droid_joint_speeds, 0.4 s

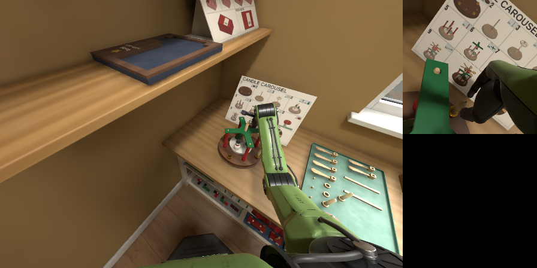R joints 36 20 82 -85 27, 641 -355 108, 2 -1 -100, 83 -56 2, 13, tips 15 27 125, 15 66 125, 6 44 74, -10 40 66. Torso joints 668. Base. Camera 129 -8 642, 68 -6 -73, -9 -100 0

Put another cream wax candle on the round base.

[0.16, 0.18, -0.23, -0.06, 0.18, 0.87, 0.000, 0.000, 0.000, 0.000, 0.000, 0.000, 0.000, 0.000, 0.000, 0.000, 0.000, 0.000, 0.000, 0.000, 0.000, 0.000]
